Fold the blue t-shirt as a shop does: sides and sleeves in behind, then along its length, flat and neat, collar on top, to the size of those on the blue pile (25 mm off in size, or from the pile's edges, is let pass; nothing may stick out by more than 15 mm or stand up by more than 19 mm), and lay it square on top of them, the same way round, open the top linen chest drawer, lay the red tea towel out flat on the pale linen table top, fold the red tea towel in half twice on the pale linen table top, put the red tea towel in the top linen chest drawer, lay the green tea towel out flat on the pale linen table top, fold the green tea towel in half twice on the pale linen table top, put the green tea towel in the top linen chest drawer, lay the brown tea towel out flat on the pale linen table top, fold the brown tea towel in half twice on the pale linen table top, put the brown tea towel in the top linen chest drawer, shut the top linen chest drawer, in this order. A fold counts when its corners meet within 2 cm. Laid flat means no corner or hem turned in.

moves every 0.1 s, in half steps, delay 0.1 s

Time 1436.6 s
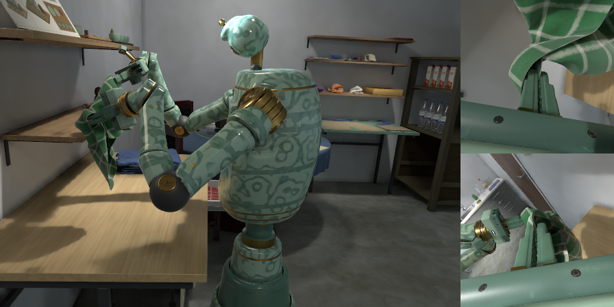C515 R401523550466531411418537544004e452570610 L400549501414540532539591489002e468573433

R506524511495512485500 L507458493528496482500
R506528514494514483500 L508450491532496481500
R506526514494512483500 L507452493532496481500
R505528513494512483500 L507452493533496479500
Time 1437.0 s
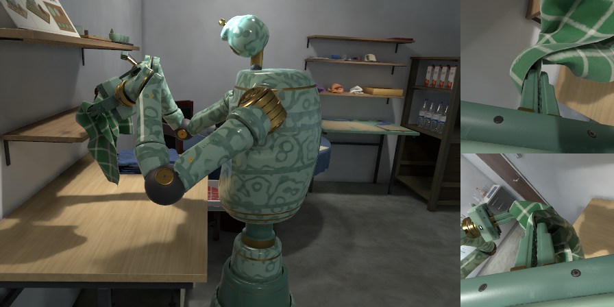C515 R402529552462531413427548549004e456575613 L401539499419544539551586510002e465567432

R505526513494514483500 L508454494532496481500
R506524511494514483500e518522504 L507456496533496482500
R506522511494514483500 L508458497535496481500
R504520510494514483500 L508458497533498479500
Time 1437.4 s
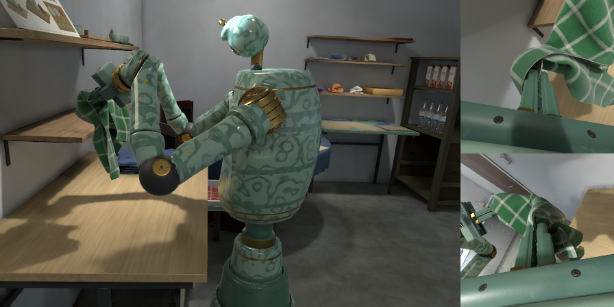C515 R403534555457532416439558554004e460579614 L402530498424544547562572532002e463561431

R504520510494514483500 L507462498532498481500
R502518510494514483500 L506464500532496481500e493486502
R502516510492514482500 L507464501532496481500
R503514508494514483500 L507466501532496481500
